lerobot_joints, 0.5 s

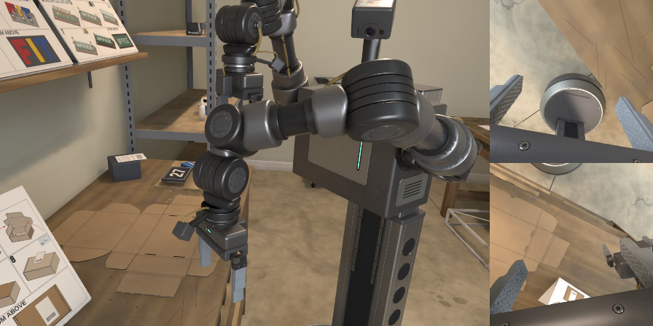R joints 157 -9 -135 88 -27 68 -160, 458 11 1222, 0 0 -100, 0 100 0, 110. L joints 117 13 -122 87 -66 27 -17, 577 148 984, 0 0 -100, 0 -100 0, 110. Torso joints 692. Base. Camera 883 675 1437, -52 -78 -35, -84 55 3
{"right_j1.pos": 157.3, "right_j2.pos": -8.8, "right_j3.pos": -134.9, "right_j4.pos": 87.9, "right_j5.pos": -27.1, "right_j6.pos": 67.6, "right_j7.pos": -160.5, "right_grip.pos": 100, "left_j1.pos": 116.8, "left_j2.pos": 13.0, "left_j3.pos": -122.0, "left_j4.pos": 87.2, "left_j5.pos": -65.5, "left_j6.pos": 27.5, "left_j7.pos": -17.3, "left_grip.pos": 100, "t1.pos": 692.4, "forward.pos": 0.0, "left.pos": 0.0, "turn_left.pos": 0.0}

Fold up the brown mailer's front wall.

{"right_j1.pos": 157.3, "right_j2.pos": -8.8, "right_j3.pos": -134.9, "right_j4.pos": 88.0, "right_j5.pos": -27.2, "right_j6.pos": 67.6, "right_j7.pos": -160.4, "right_grip.pos": 100, "left_j1.pos": 116.9, "left_j2.pos": 13.1, "left_j3.pos": -122.0, "left_j4.pos": 87.4, "left_j5.pos": -65.5, "left_j6.pos": 27.3, "left_j7.pos": -17.2, "left_grip.pos": 100, "t1.pos": 692.3, "forward.pos": 0.0, "left.pos": 0.0, "turn_left.pos": -17.5}
